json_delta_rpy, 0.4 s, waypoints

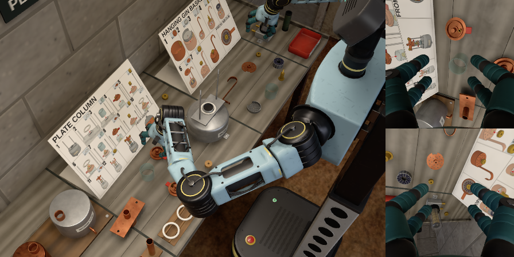R 469 -351 244, 32 -9 -94, 90 34 27, 58, tips 19 -37 131, 19 37 131, -19 37 131, -19 -37 131. L 520 264 152, 32 3 -95, -95 -5 -32, 57, tips 19 37 130, 19 -37 131, -19 -36 131, -19 37 131. Base. Camera -19 843 1358, 32 -48 -82, -83 -56 0

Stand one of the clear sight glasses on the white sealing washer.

{"right": {"position": {"x": 0.1, "y": 0.2, "z": 0.0}, "thumb": {"thumb_x": 0.0, "thumb_y": -0.2, "thumb_z": 0.0}, "index": {"index_x": 0.0, "index_y": 0.6, "index_z": -0.1}, "middle": {"middle_x": 0.0, "middle_y": 0.4, "middle_z": 0.0}, "ring": {"ring_x": 0.0, "ring_y": -0.6, "ring_z": 0.0}}, "left": {"position": {"x": 8.9, "y": 49.7, "z": -73.7}, "rotation": {"roll": -0.6, "pitch": -2.0, "yaw": 6.5}, "thumb": {"thumb_x": 0.0, "thumb_y": 0.1, "thumb_z": 0.0}, "middle": {"middle_x": 0.0, "middle_y": -0.3, "middle_z": 0.0}}, "base": {"forward": 0.1, "left": 0.0, "turn_left": 0.0}}
